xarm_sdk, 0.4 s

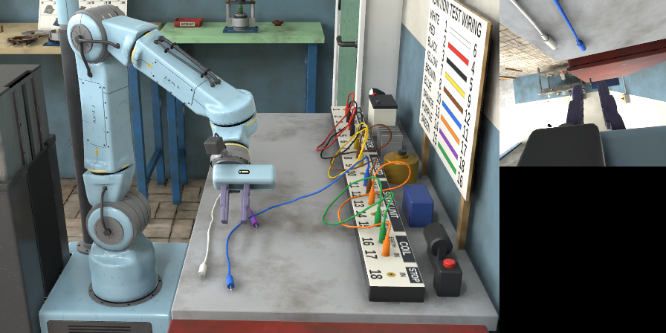R 326 -305 100, 0 -75 -67, 100 0 0, 21. Base. Camera 412 -1302 597, -5 92 -38, 100 4 -1
arm.set_servo_cartesian([326.0, -305.5, 99.9, -179.9, 48.2, 90.1])
arm.set_gripper_position(242)
base.move(0.0, 0.0, 0.0)

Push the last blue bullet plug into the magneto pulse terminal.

arm.set_servo_cartesian([325.4, -309.9, 92.4, -180.0, 48.2, 91.0])
base.move(0.0, 0.1, 0.0)
